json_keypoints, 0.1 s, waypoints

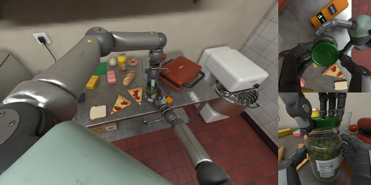R 637 233 860, 56 83 -3, 83 -56 0, 76, tips 0 -48 145, 23 45 147, 0 46 146, -23 46 146. L 642 238 928, -1 1 -100, -89 -46 0, 65, tips 0 41 145, 23 -33 146, 0 -41 147, -23 -33 147. Camera 122 40 1523, 54 31 -78, 50 -87 0
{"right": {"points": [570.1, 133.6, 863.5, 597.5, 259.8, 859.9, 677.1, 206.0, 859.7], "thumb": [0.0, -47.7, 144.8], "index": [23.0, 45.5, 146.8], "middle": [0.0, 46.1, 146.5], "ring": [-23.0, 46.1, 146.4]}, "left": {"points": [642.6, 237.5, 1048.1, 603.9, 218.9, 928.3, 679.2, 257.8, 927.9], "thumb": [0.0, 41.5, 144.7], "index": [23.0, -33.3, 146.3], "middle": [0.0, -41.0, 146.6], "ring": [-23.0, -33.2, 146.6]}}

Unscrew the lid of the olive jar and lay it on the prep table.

{"right": {"points": [571.2, 133.1, 863.2, 604.0, 255.6, 860.2, 672.3, 209.6, 859.7], "thumb": [0.0, -12.1, 137.2], "index": [23.0, 25.0, 144.6], "middle": [0.0, 25.5, 144.4], "ring": [-23.0, 25.6, 144.4]}, "left": {"points": [643.0, 238.2, 1057.8, 611.2, 223.0, 938.0, 672.8, 254.4, 937.6], "thumb": [0.0, 7.2, 135.0], "index": [23.0, -13.3, 141.5], "middle": [0.0, -21.1, 143.7], "ring": [-23.0, -13.6, 142.0]}}
